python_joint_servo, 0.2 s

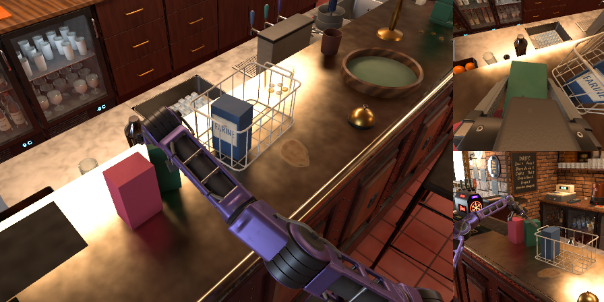R joints -46 52 -74 47 32 65 27, 730 138 147, 63 -31 -72, -43 -90 1, 80. Torso joints 107. Camera 84 501 797, 52 -49 -70, -69 -72 -1
arm.servo_j([-0.811, 0.908, -1.287, 0.826, 0.560, 1.131, 0.468])
arm.gripper.move(0.080)
torso.move(0.107)

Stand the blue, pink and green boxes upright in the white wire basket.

arm.servo_j([-0.811, 0.908, -1.287, 0.827, 0.560, 1.131, 0.468])
arm.gripper.move(0.058)
